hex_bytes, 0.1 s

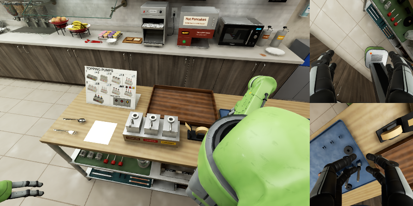R 446 604 455, -1 100 0, -79 0 62, 22, tips 19 -19 147, 18 19 146, -18 19 147, -18 -19 146. L -515 612 94, -1 100 0, 82 1 57, 126, tips 18 74 147, 18 -74 147, -18 -74 147, -18 74 147. Base. Head -35 45. Camera 803, 0 71 71, 100 0 0

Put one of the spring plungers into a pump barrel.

800800800800800800D4080080080080080080080080080080080080080080080080080080000080080080080080080080080080080080080076576A800800800
